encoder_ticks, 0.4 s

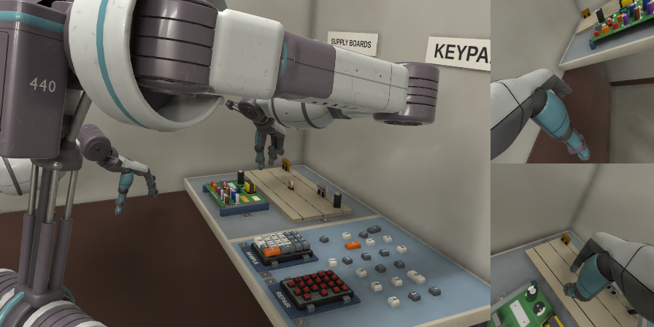R joints 92 30 -97 107 37 -74 97, 699 31 103, 3 13 -99, 99 -14 1, 15, tips 21 33 153, 23 83 155, 8 54 93. L joints -14 36 6 135 20 -64 22, 425 338 -13, 5 2 -100, -100 2 -5, 119, tips 21 14 152, 30 -130 154, 6 -130 154. Torso joints 533. Base. Camera -409 -621 528, 79 52 -32, 56 -83 2
3094,2392,949,3262,2466,1203,3156,15,21,33,153,23,83,155,8,54,93,1892,2463,2117,3580,2281,1315,2297,119,21,14,152,30,-130,154,6,-130,154,533,0,0,2048

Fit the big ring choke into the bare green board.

3042,2403,994,3218,2429,1068,3410,15,21,33,153,23,83,155,8,54,93,1893,2463,2117,3582,2281,1313,2297,119,21,13,152,30,-130,154,6,-130,154,533,0,0,2048
